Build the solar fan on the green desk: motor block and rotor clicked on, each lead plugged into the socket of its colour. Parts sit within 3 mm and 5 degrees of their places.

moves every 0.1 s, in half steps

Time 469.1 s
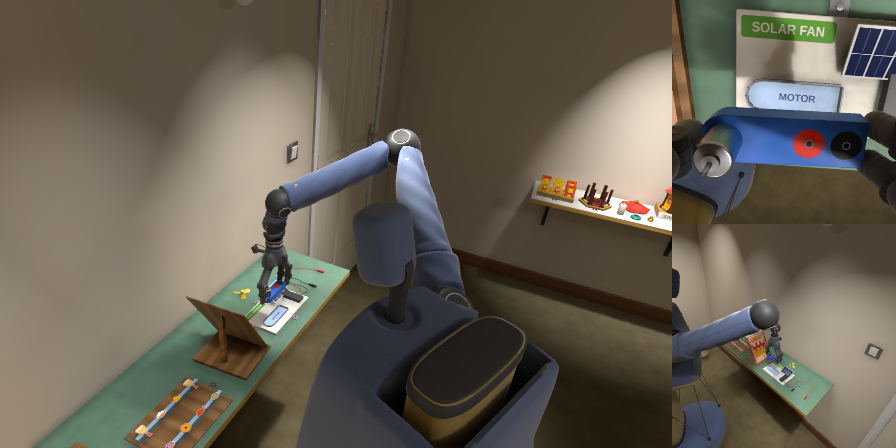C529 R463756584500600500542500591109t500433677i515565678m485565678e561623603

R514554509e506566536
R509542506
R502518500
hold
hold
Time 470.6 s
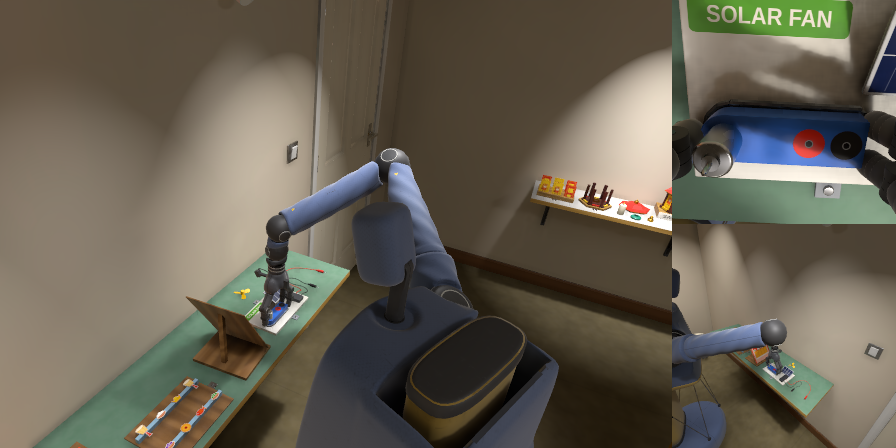C529 R464782586499600499544501590109t500433677i515564678m485565678e557643611

hold
hold
R501504496
R501512496
R503518497
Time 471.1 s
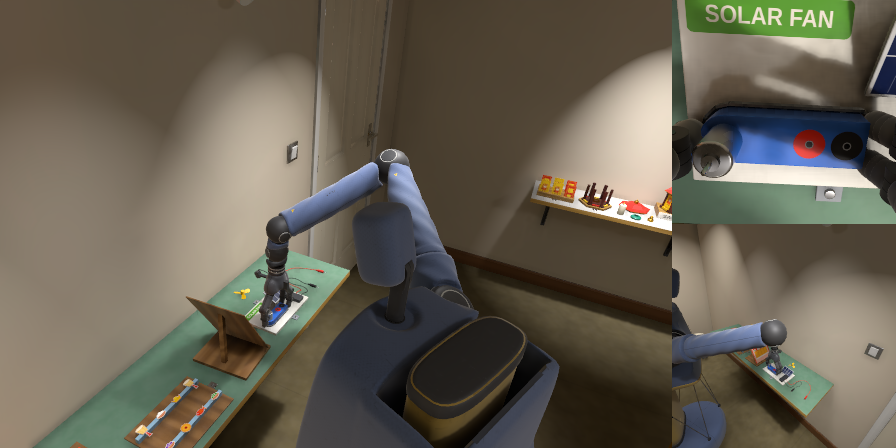C529 R464782586499600500544501590109t500433677i515565678m485565678e557644612

R503526497
R503526497
hold
hold
R503510497
R501500496
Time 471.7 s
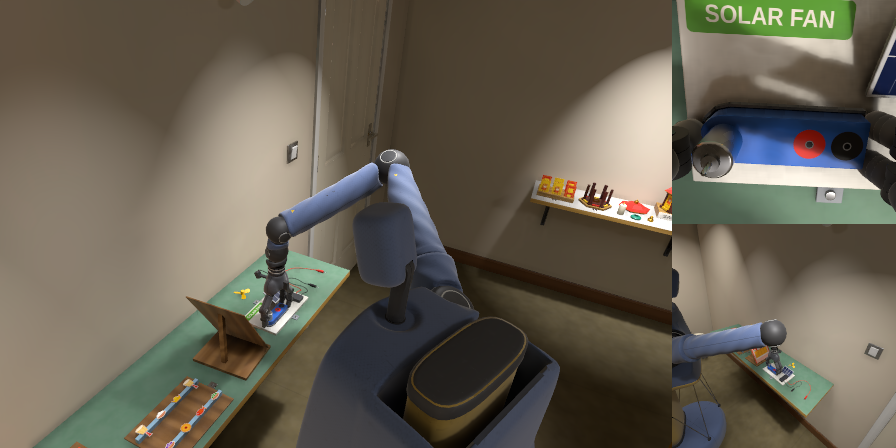C529 R463783586499600500544501590109t500433676i515565677m485565677e556644612

R501498496
hold
R501498496
hold
Rt500534498i500475500m500475500
Rt500528500i500481501m500480501
Rt500507505i500495503m500495503
Rt500483503i500511504m500511504
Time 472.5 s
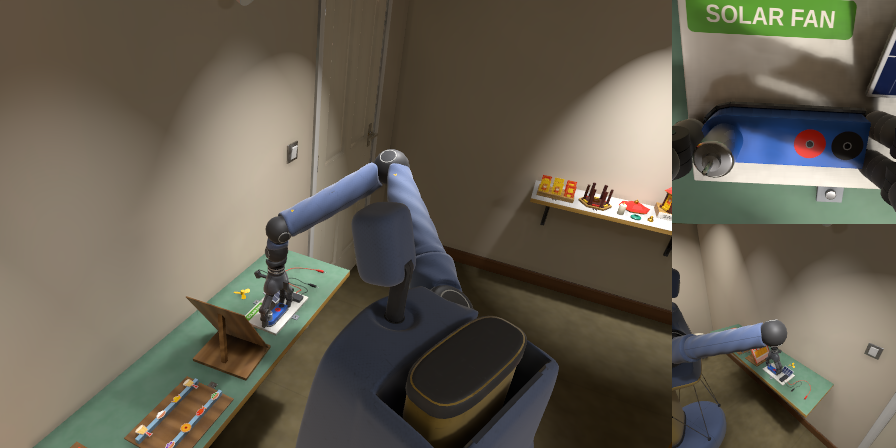C529 R463782586499600500544501590111t500433677i515566678m485566678e556644612

Rt500476500i500518502m500518502
Rt500479497i500516499
Rt500491498i500513498m500512498
Rt500495498i500509498m500508498
hold
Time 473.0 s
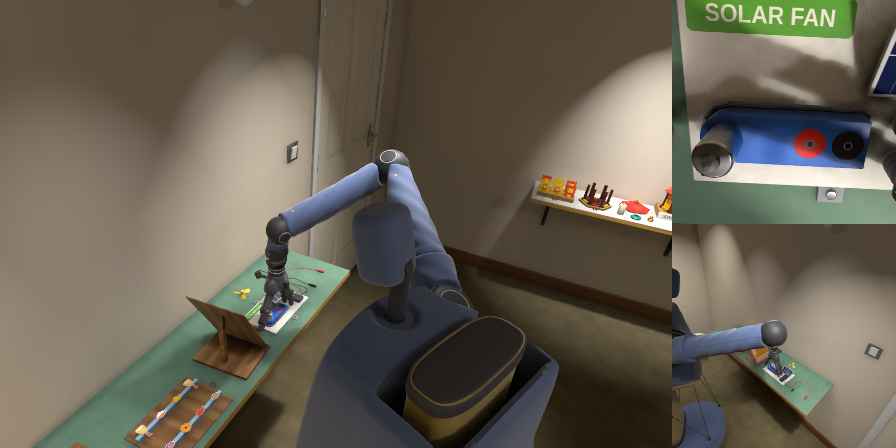C529 R464783586499600499544501590153t500409677i515589679m485588679e557644612

R500494498t500503499i500497499m500498499
R500484498t500512500i500488500m500489500
R500472498t500512500m500489499
R498456498500506500500t500510499i500490499m500490499
R498444500500514500500t500508499i500490499m500490499e512472491
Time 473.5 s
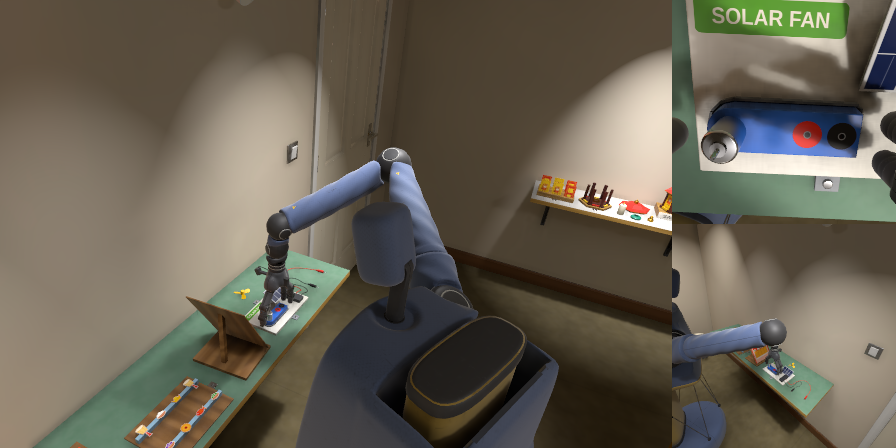C529 R464778586499600499546501589133t500421677i515577679m485577678e558642611

R490438506500532500500t500507500i500490499m500488500
R482438514500550500500t500506500i500489500m500488500
R472454524500560498500t500506500i500488500m500487500
R466470533500562498500t500507500i500487500m500488500
R464484533500562500500t500508500i500488500m500488500e478510499
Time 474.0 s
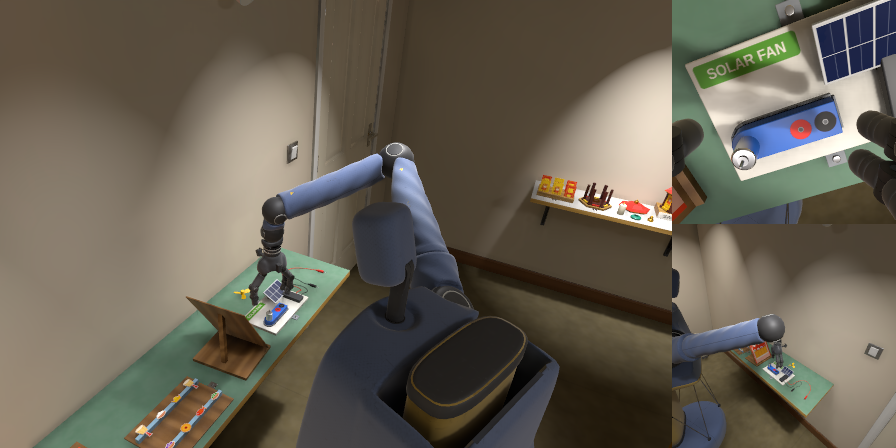C529 R458765591499600500579501561104t500432676i515559678m485558678e558638609

R464492533500564500500t500509500i500488500m500488498
R466496531500564500500t500509500i500488494m500488493
R466498531500562500500t500509500i500488490m500488488
R466498531500562500500t500510500i500487484m500487485
R467498529500564498500t500510499i500488488m500488489e471520502
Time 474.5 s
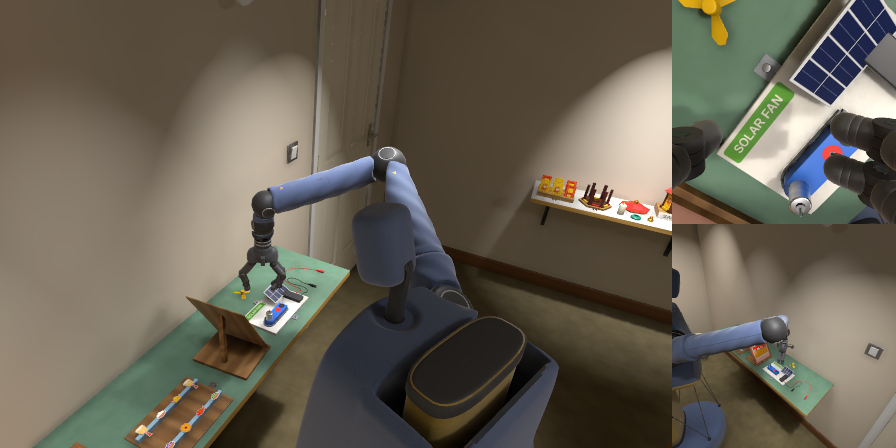C529 R449764600499600500600501509069t500446677i515538667m485537666e553642610

R467498529502564498500t500512492i500489493m500489495e471516500
R467498529502564500500t500512487i500491498m500491499
R468500532502564500500t500512484i500488499m500488499
R468504532500564500500t500511490i500493500m500494500
R466508531500562500500t500508495i500495500m500495500
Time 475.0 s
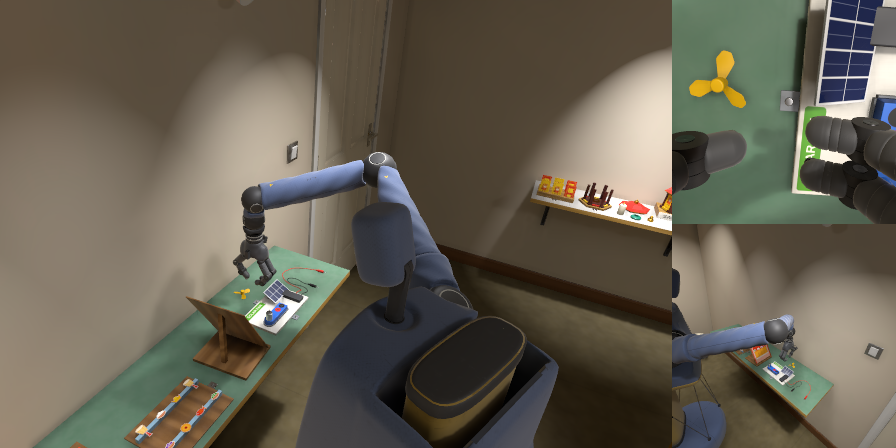C529 R440765609500600500588500452033t500466660i515522660m485521660e545647610

R467514529500562500500t500506499i500496500m500497500
R467520529502562500500t500505500e465534500
R469528530502558500500t500506500e465536500
R471530526502552500500t500507500e467538501
R476534523500546500500t500506500
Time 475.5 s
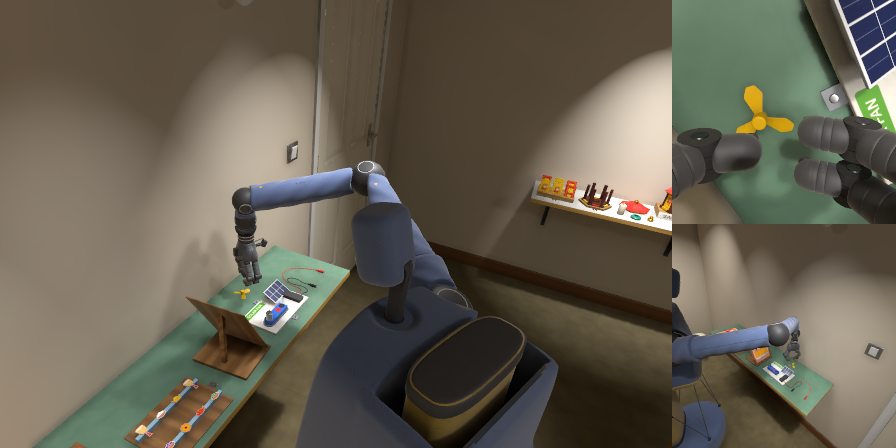C529 R432772617500600500551500414020t500476659i515518660m485518660e537656610

R480534518500534500500t500505500
R483534512502522500500t500503498i500497499m500497499
R488526508502510500500t500502500i500499500m500499500
R492518506t500503499i500497499m500497499
R497508503t500500501i500501501m500501501
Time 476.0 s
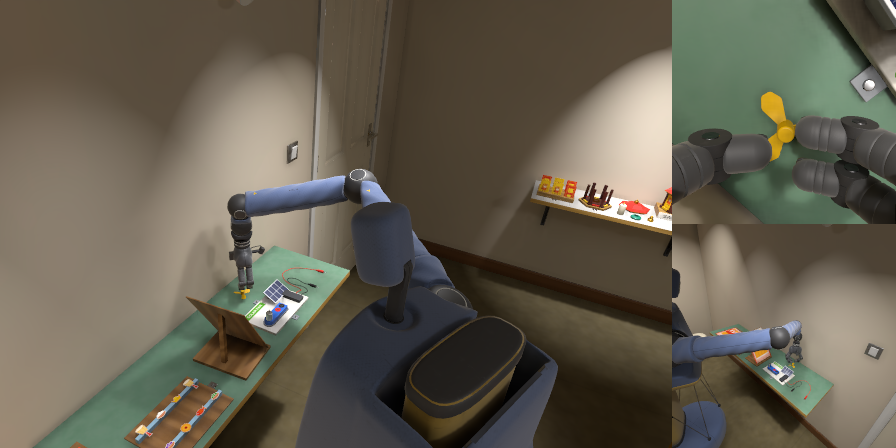C529 R428780621500600500535500406013t500481658i515516660m485516660e532663610

Ri500502500
hold
Ri500501500m500501500
R498496498
hold
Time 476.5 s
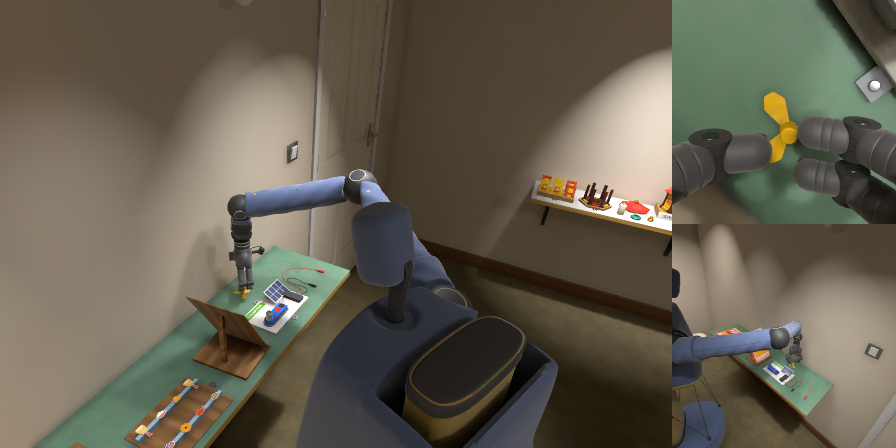C529 R428780621500600500535500406015t500481659i515518660m485517660e532663610

R497504495
R495518495
R493530494
R493536496
R495534497
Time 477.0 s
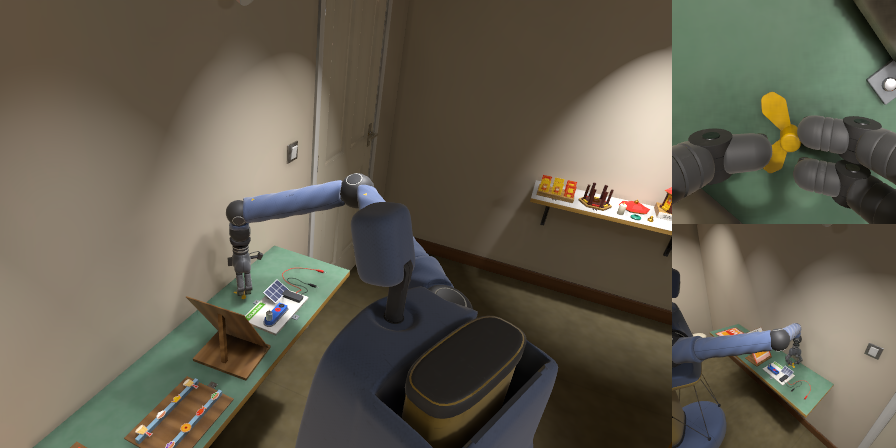C529 R426787621500600500535500406015t500481659i515518660m485517660e530667610

R498524498
R501514496
hold
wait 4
R498496498
hold
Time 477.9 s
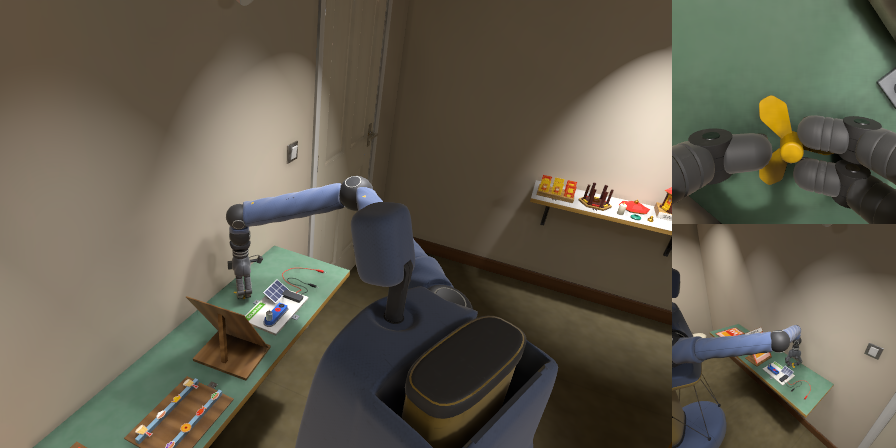C529 R426790620500600500535500406015t500481659i515518660m485517660e530669611

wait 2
R501498496t500505500i500495500m500495500
hold
R503498497t500505500i500495500m500495500
Rt500504500i500495500m500495500
R500498498t500498500i500500499m500495500
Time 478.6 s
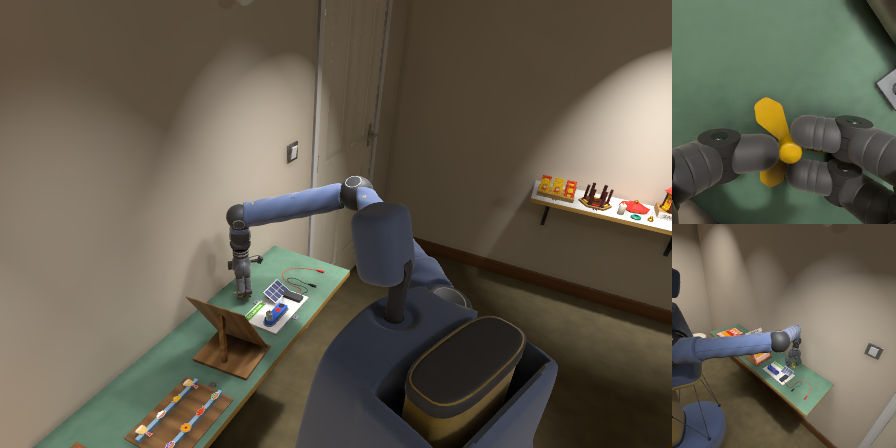C529 R426790620500600500535500406004t500486659i515513661m485512660e530669611

Rt500499500i500499500m500498500
R500498498500498500500t500502498i500498499m500500499
hold
hold
Ri500498499m500499499
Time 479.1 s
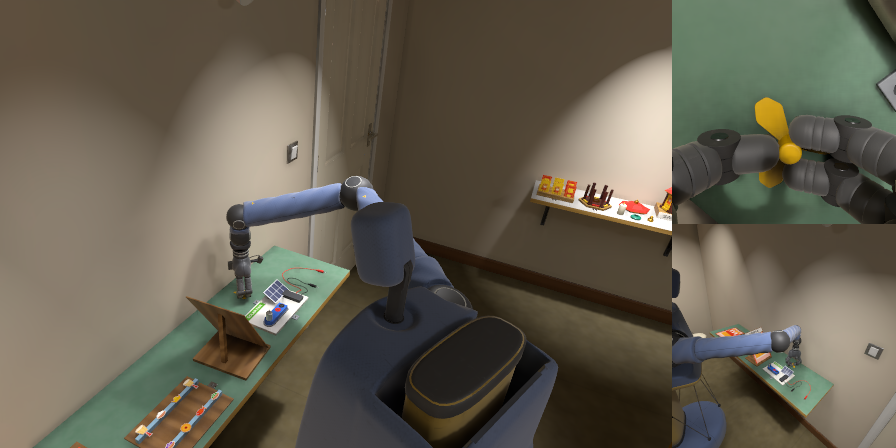C529 R426790620500600500536500407003t500486658i515512660m485510660e530669611

hold
Rm500499500
R498494498
R498478498e499486496
R501454496
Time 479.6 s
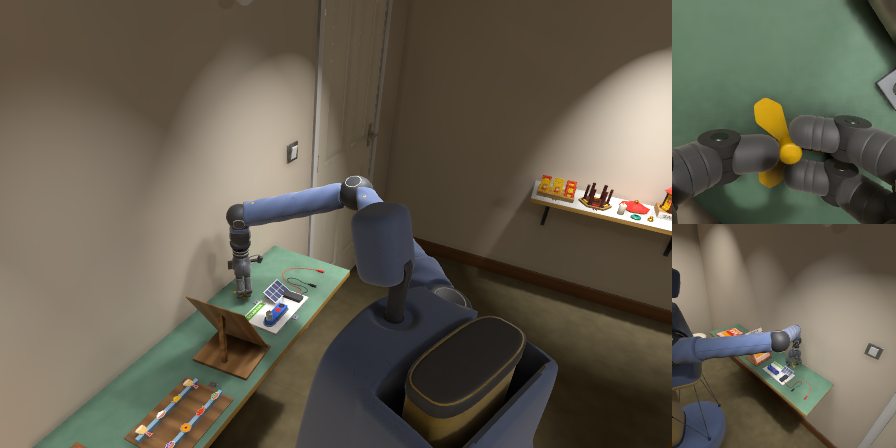C529 R426789620500600500536500407003t500486658i515512660m485510660e530668611

R501426494
R505410489500498500500e510442490
R520408468500494500500e521424488
R535418444500492500500e536432494
R550448425500490500500e549458503
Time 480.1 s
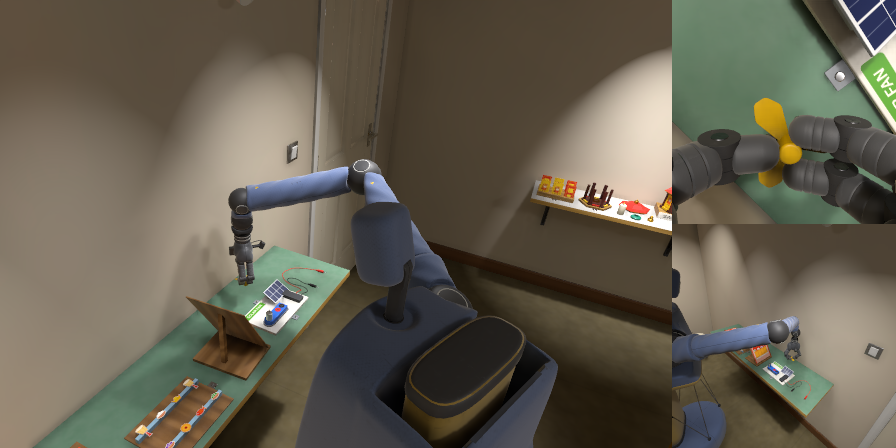C529 R430769614499600500539501408003t500486658i515512660m485510660e536652609

R559474413500490500500e551478510
R562494407498490498500e545490510
R563498404498490498500t500502499i500497499
R562500406498490500500
R560502409498492500500
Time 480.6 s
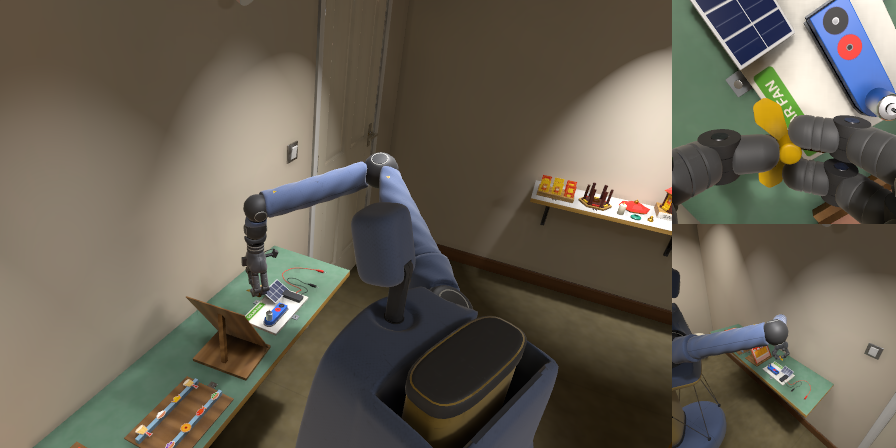C529 R446766592499600501547501412003t500486658i515512660m485510660e549647611

R553506422498494498500e523502507
R542508434498496498500e512500503
R530506449
R523506464i500498499
R513502480
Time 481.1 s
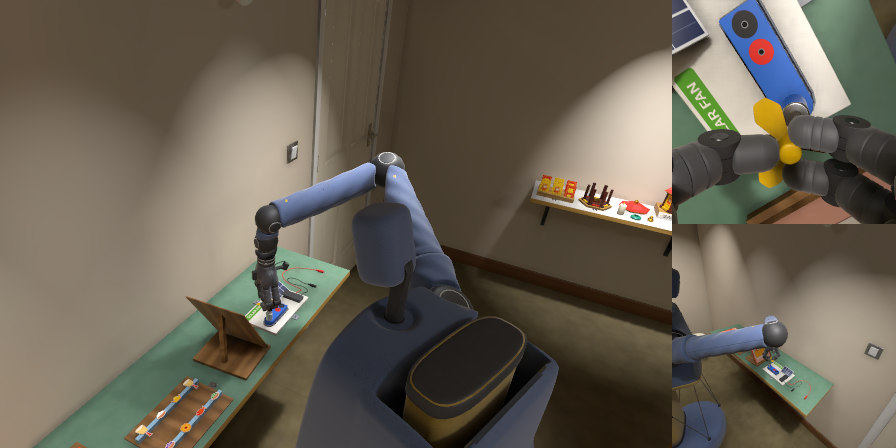C529 R456768577499600501550501413003t500486658i515512660m485510660e553647612

R504500491
hold
hold
R504506501497498497500
R509514506495498495500
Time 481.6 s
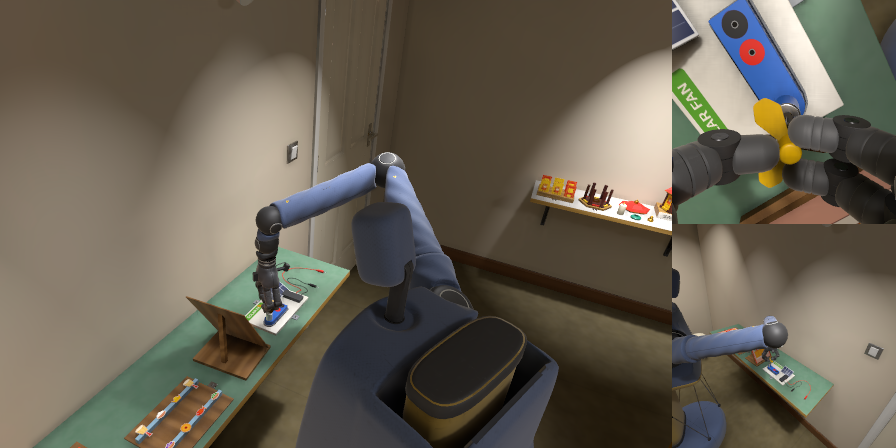C529 R457769576500600499550499413003t500486658i515512660m485510660e553648612

R507516506
R503514503
R500512498
R501510496
R501510496
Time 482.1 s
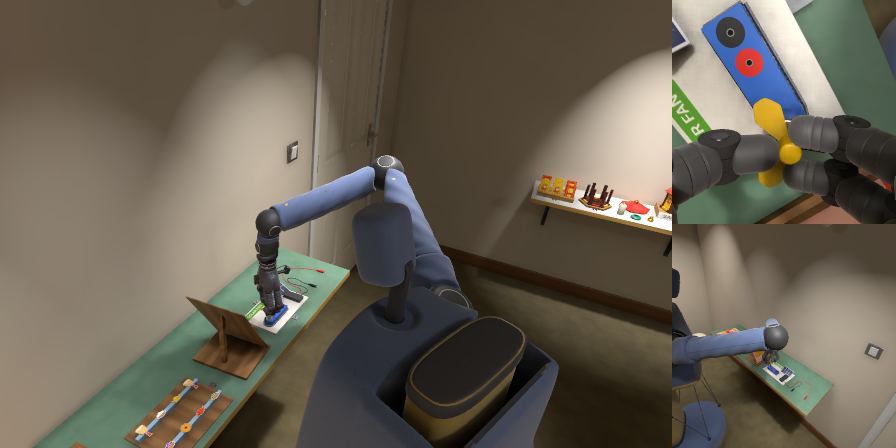C529 R458773577502600498550497414003t500486658i515512660m485510660e553650613

R500510498
hold
hold
hold
Rt500501500i500499500
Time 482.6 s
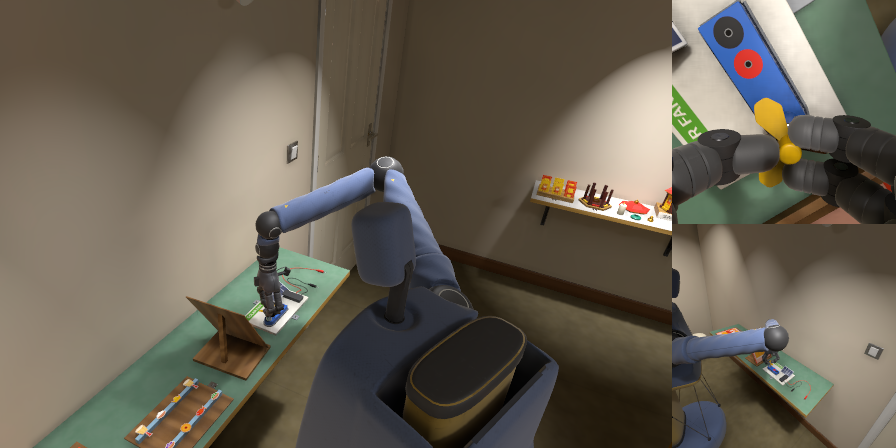C529 R458774577502600498550497414003t500486658i515512660m485510660e553651613

Rt500499500i500499500
Rt500498500i500502500m500502500
Rt500497500i500503500m500503500
Rt500496500i500505500m500505500
Rt500498500
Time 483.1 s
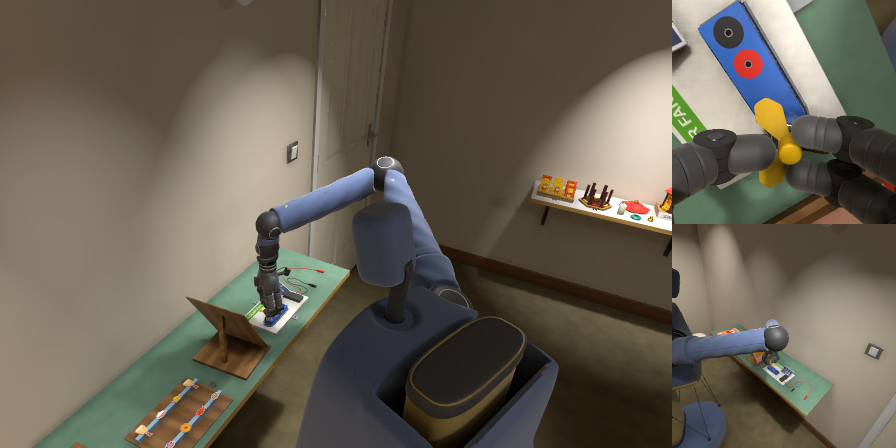C529 R458774577502600498550497414009t500483658i515515660m485513660e553651613

Rt500499500i500503500m500504500
Rm500503500
hold
hold
R498490498
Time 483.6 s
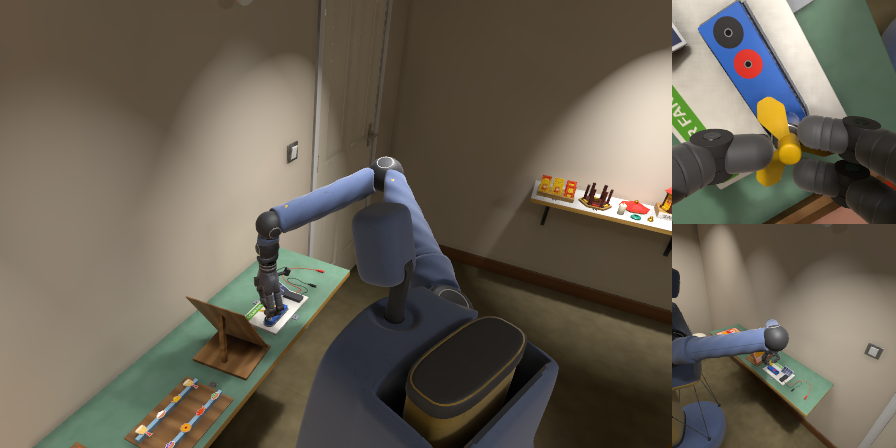C529 R458774577502600498550497414013t500482658i515517660m485517660e553651613

R498478498
R501470494
R507466485
R511474478
R512484474t500499500e507490497
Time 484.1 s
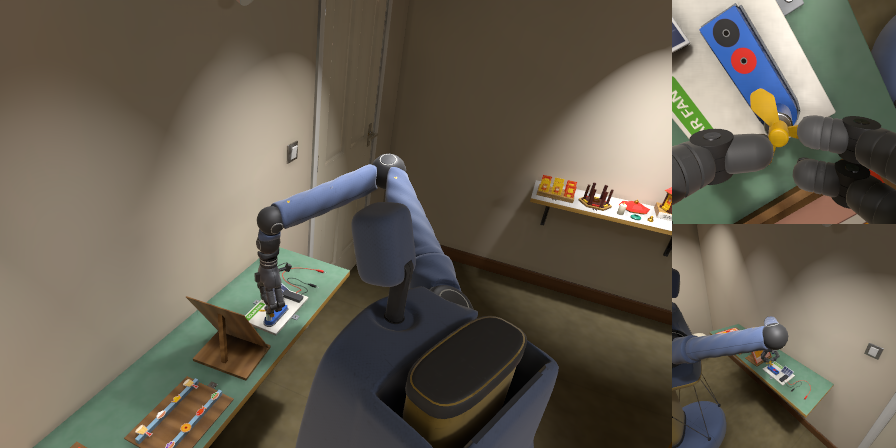C529 R460768575502600498550498414013t500482658i515517660m485517660e555648613

R511496478
hold
hold
R500498498
hold
R501500496
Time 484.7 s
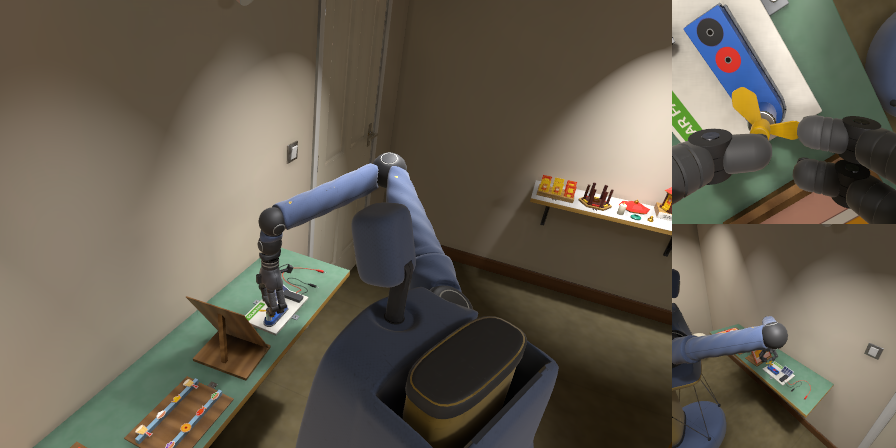C529 R461768573502600498550497414014t500481658i515518660m485517660e555647612

R501506496500502500500
R501512496
R500516498
R500516498
R500516498t500500501
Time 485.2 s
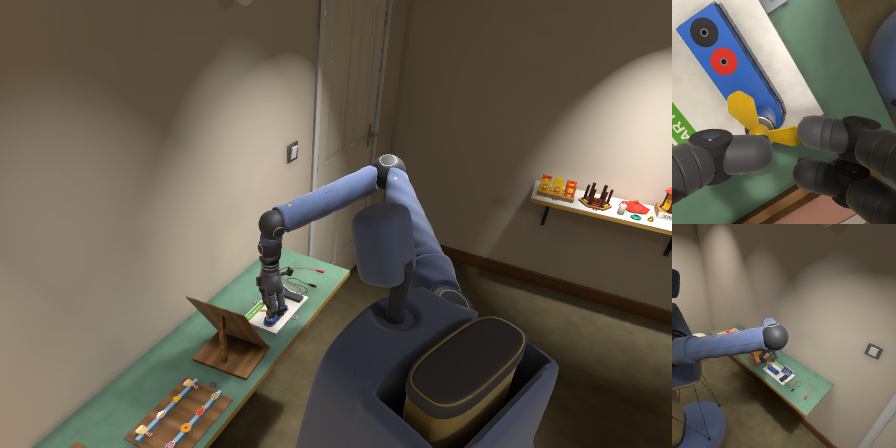C529 R461771573502600498550497413013t500482657i515518660m485517660e554649613

R501520496
R501524496500500500500t500499504
R503526495t500498505
Rt500497507
R504522493
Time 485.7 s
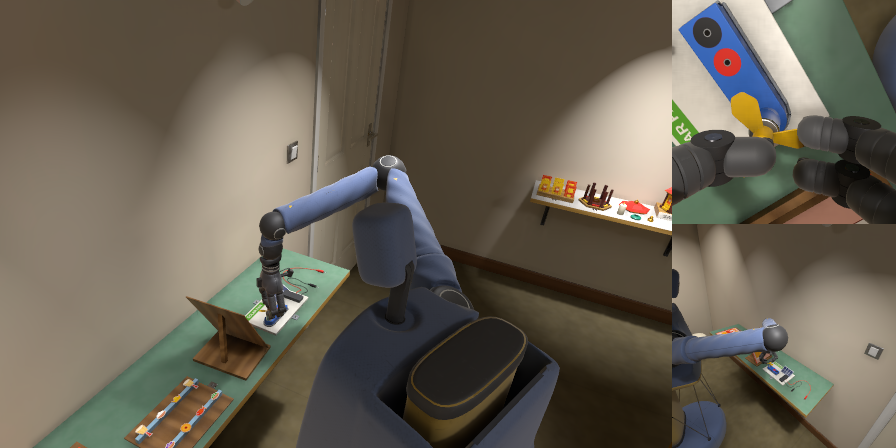C529 R461772573500600500549500413011t500484654i515518660m485517660e555650613

Rt500496508
Rt500495509
R504510493t500488510i500505499m500505500
R504490493t500487511i500505500
R508466508497496497500t500486510e519480498
R516440537498490498500t500487508i500501500e542466497
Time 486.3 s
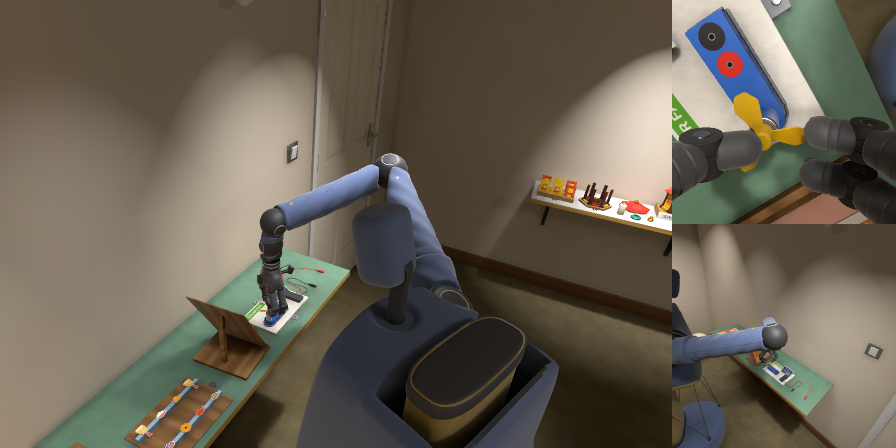C529 R462768575501600499551498414028t500472664i515522660m485522660e556648613

R530440566500476500500t500497500e562468500
R543462592500458500500t500505495e571484504
R548486605500442500500t500507494e569496505
R545496607500434500500e559490501
R542498604502428500500e548480495
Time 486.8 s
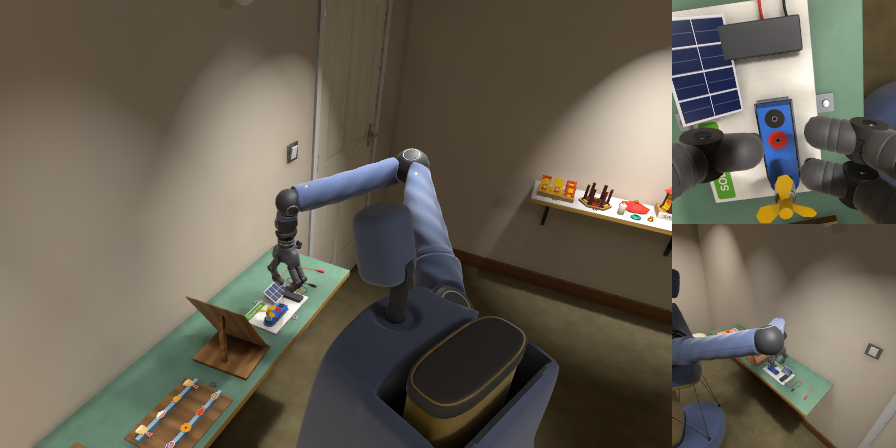C529 R473761600502600498584498445024t500476659i515522660m485522660e573643613

R539496597504426501500e544484496
R541498591504426501500e541496499
R541496591502424500500e539500501
R540498593502422500500e533496497
R538498593502422502500e530494496
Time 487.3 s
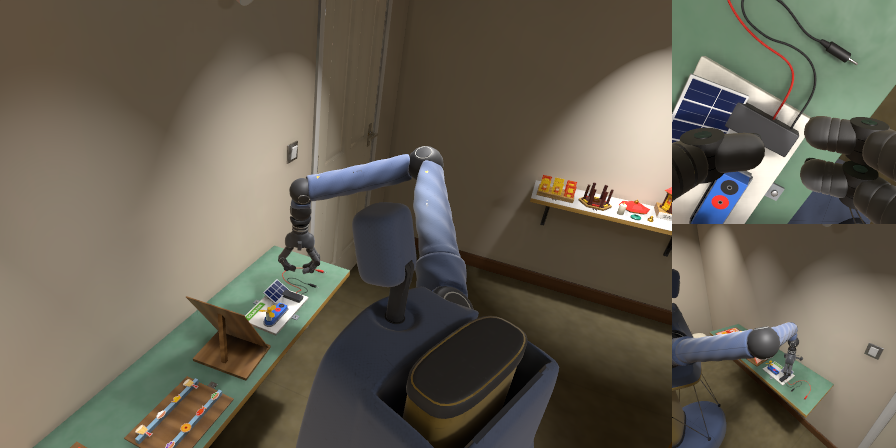C529 R482761623501600499600499503024t500476659i515522660m485522660e584640612

R540498593502424502500
R542498594502424500500
R543502598504424501500
R543510600502426500500
R542532596502432500500e509542516
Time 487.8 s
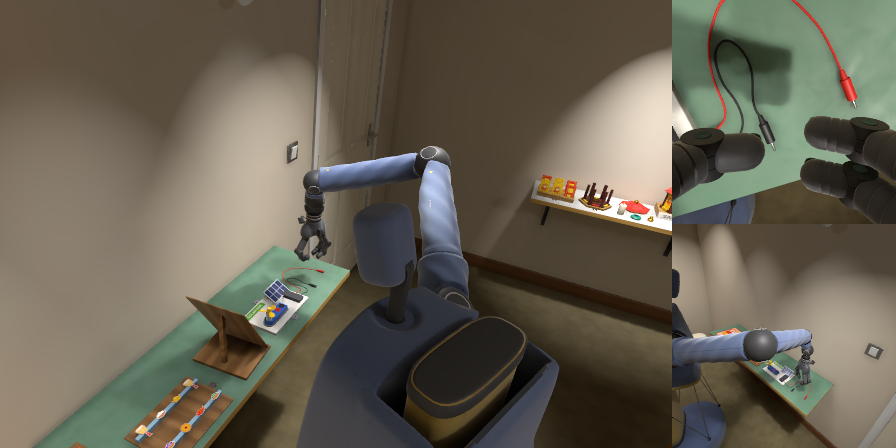C529 R494763652500600499571500570024t500476659i515522660m485522660e590639612

R536554584502440500500e506568526
R529570562502456500500e508580528
R519566541502472500500e501568523
R511552523502486500500e495548515
R506536512
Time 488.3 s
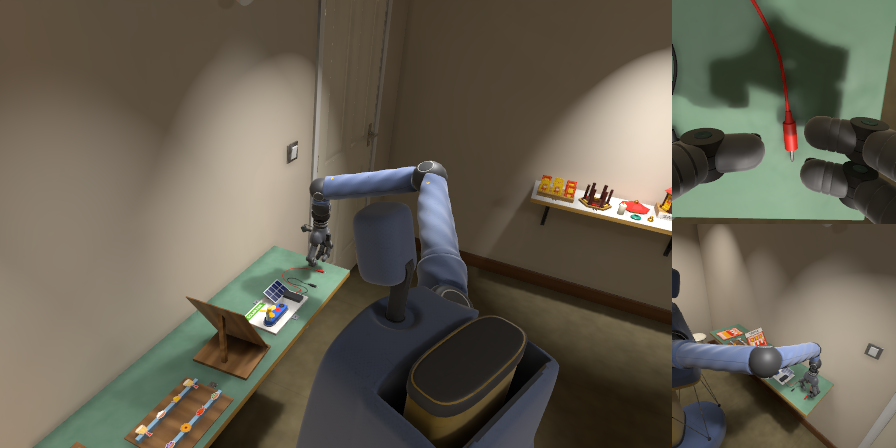C529 R499779665500600499548501588024t500476659i515522660m485522660e591654617

R503516505
hold
hold
R499498496
hold
